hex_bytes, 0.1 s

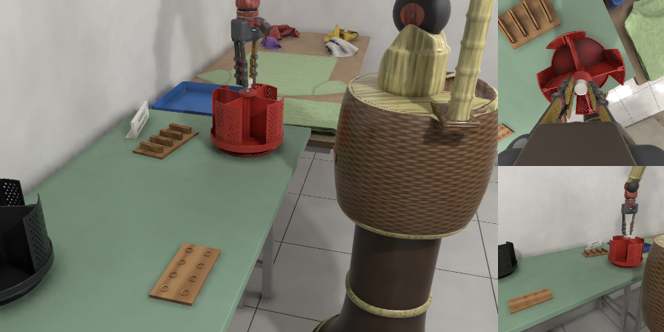R 0 477 1502, 1 100 0, 74 0 68, 29. Base. Camera 699, 0 46 89, 100 -1 0

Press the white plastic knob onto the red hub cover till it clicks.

800800800800800800E2A800800800
